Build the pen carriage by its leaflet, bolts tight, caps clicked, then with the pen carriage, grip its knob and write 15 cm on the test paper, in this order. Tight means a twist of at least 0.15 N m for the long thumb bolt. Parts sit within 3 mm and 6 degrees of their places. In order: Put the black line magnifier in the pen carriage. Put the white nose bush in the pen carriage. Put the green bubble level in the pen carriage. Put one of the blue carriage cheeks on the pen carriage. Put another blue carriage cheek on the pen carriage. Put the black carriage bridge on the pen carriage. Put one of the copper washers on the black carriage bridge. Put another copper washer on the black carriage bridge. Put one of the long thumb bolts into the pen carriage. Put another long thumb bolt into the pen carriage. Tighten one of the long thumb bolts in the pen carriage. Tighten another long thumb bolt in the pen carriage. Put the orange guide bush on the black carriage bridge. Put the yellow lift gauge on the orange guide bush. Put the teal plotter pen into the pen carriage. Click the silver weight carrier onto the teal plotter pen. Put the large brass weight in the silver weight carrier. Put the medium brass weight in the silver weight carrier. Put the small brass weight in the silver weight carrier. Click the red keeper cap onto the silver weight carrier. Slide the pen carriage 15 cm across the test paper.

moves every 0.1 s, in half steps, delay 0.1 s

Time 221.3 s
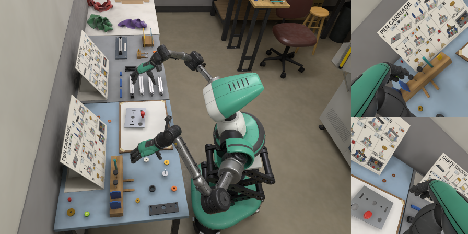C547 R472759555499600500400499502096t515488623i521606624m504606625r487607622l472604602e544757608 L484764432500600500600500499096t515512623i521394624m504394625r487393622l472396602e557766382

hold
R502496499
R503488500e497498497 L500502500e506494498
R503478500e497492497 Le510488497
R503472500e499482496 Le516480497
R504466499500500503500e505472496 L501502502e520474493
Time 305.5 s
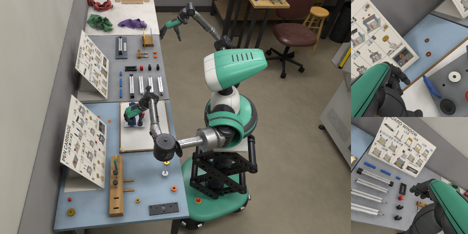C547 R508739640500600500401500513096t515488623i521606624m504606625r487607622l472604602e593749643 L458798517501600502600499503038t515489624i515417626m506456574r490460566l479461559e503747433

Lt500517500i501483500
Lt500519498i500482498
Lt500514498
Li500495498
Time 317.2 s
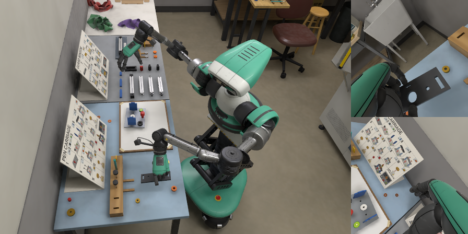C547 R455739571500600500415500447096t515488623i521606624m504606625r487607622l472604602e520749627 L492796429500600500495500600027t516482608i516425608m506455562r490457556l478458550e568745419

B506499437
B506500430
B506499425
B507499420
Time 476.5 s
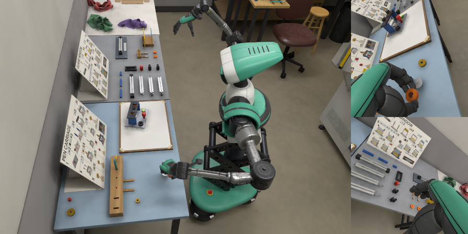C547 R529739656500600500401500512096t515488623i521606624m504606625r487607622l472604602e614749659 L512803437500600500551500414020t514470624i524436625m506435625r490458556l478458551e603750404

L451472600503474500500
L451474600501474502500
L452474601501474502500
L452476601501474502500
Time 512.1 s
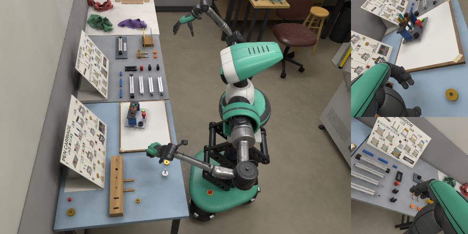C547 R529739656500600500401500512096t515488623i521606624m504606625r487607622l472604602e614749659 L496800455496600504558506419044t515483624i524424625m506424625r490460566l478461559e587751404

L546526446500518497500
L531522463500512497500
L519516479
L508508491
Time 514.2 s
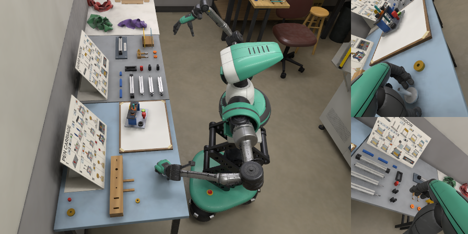C547 R529739656500600500401500512096t515488623i521606624m504606625r487607622l472604602e614749659 L506821446498600505548506413045t515483624i524423625m506423626r490460566l478461559e594750403

hold
L502496499
L504486499
hold
L502492499
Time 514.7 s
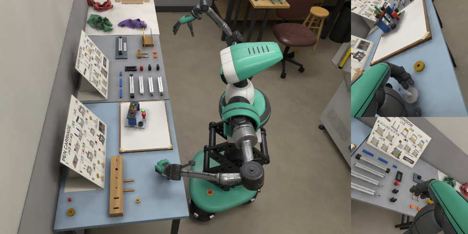C547 R529739656500600500401500512096t515488623i521606624m504606625r487607622l472604602e614749659 L507819446498600505548505413045t515483624i524423625m506423626r490460566l478461559e594750403

hold
L500498500t500494500i500505500m500506500
Lt500489500i500511500m500512500
Lt500488500i500512500m500512500
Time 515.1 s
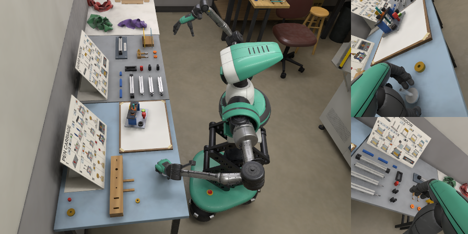C547 R529739656500600500401500512096t515488623i521606624m504606625r487607622l472604602e614749659 L507819446498600505548506413039t515480624i524426625m506427626r490460566l478461559e595750403

Lt500491500i500505500m500506500
Lt500502500i500502500m500500499
Lt501496498i500502499m500504498
Lt501490497i499505498m500507497r500500497l501499498
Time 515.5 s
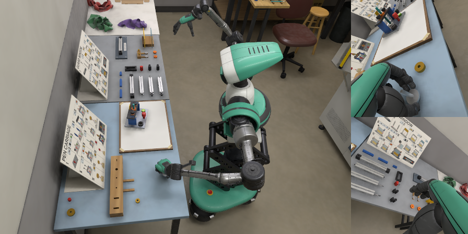C547 R529739656500600500401500512096t515488623i521606624m504606625r487607622l472604602e614749659 L507819446498600505548506413028t515476624i524434625m507433625r490460566l478461559e595750403

Lt501484496i499506498m499508497
Lr500500497l501499497
Lt501486497r500500497
Lm500507498l500500498
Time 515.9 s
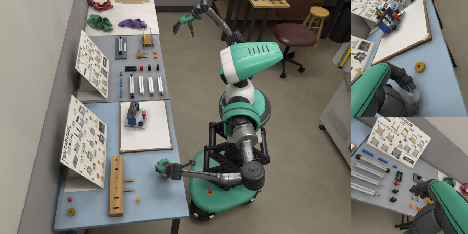C547 R529739656500600500401500512096t515488623i521606624m504606625r487607622l472604602e614749659 L507819446498600505548506413024t515473624i524435625m506434625r490460563l479460556e595750403

Lt500490497r500500497l500500498
hold
Lt500490497m500508497r500499497l500499498
L500502500
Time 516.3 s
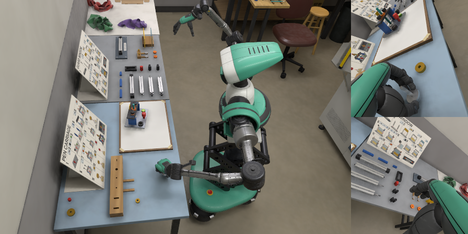C547 R529739656500600500401500512096t515488623i521606624m504606625r487607622l472604602e614749659 L507818446497600505548506413021t515471623i523437624m506434625r490460560l479460554e595750403

L500498500t500493499i500502500m500506498r500500498
Lt500498500i500501500m500502500r500501501l500501500
Lt500501500i500499500m500499500l500501501
Lt500501500i500498500m500499500
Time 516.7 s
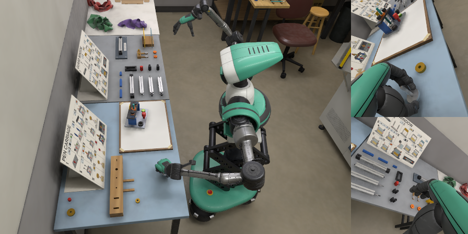C547 R529739656500600500401500512096t515488623i521606624m504606625r487607622l472604602e614749659 L507818446498600505548506413022t515472624i524437625m506433626r490460559l478460553e595750403

Lt500502500i500498500m500498500
Lt500503500i500497500m500497500
Lt500506500i500493500m500493500r500500501l501500501
Lt500507501i500492501m500493500r500499503l501501502
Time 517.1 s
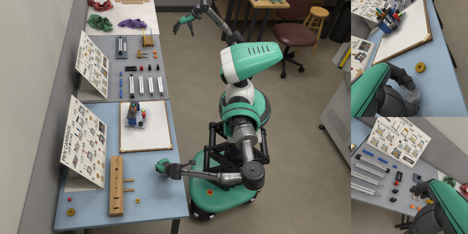C547 R529739656500600500401500512096t515488623i521606624m504606625r487607622l472604602e614749659 L507818446498600505548506413027t515475624i523434624m506431626r490460560l478460554e595750403

Lt500506501i500493501r500499503l501502503
Li500496501r500500504
Lt500502500i500498500r500500502l500500502
Lr500500502
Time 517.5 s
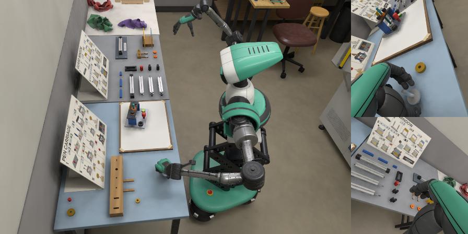C547 R529739656500600500401500512096t515488623i521606624m504606625r487607622l472604602e614749659 L507818446498600505548506413041t515481625i524426626m506425626r490460564l479462557e595750403

Li500499500r500500502l500500501
Ll500500502
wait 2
L502506499
L500510497
L500510497
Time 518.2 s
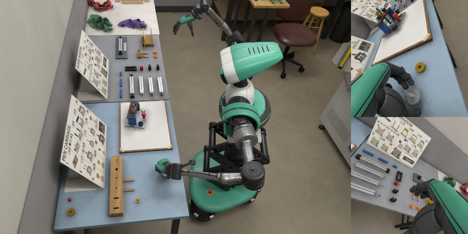C547 R529739656500600500401500512096t515488623i521606624m504606625r487607622l472604602e614749659 L507819446498600505548506413042t515482624i524424626m506425626r490460566l479461560e595750403

hold
L500500500
hold
Lt500494500i500506500m500506500
Lt500489500i500512500m500512500
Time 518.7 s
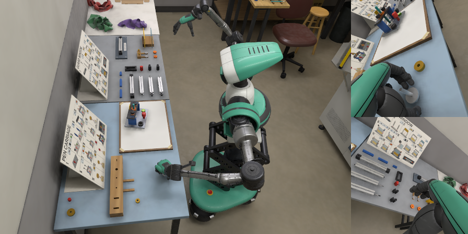C547 R529739656500600500401500512096t515488623i521606624m504606625r487607622l472604602e614749659 L507820446498600505548506413040t515481624i524426626m506426626r490460566l479461560e595750403

Lt500488500i500512500m500512500
Lt500496499i500502499m500502499
Lt501492498i499502499m500502498r500500498l500499498
Lt501486496i499505498m500505497r500500497l501500497
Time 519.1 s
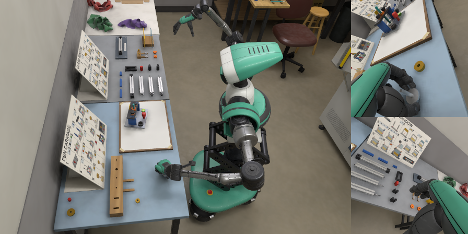C547 R529739656500600500401500512096t515488623i521606624m504606625r487607622l472604602e614749659 L507820446498600505548506413027t515474624i524432625m506432625r490460565l478461559e595750403

Ll501499497
Lt501487497i499508498m500508498r500500497l501499497
Lr500500497
Lr500500497l500500498
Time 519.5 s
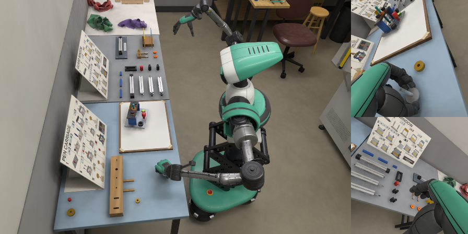C547 R529739656500600500401500512096t515488623i521606624m504606625r487607622l472604602e614749659 L507820446498600505548506413025t515473624i524433625m506433625r490460562l479460556e595750403

Lr500500497l500500498
L500498500
L498486504m500506497r500499497l500499498
L495472510500498500500
L483462533500494500500
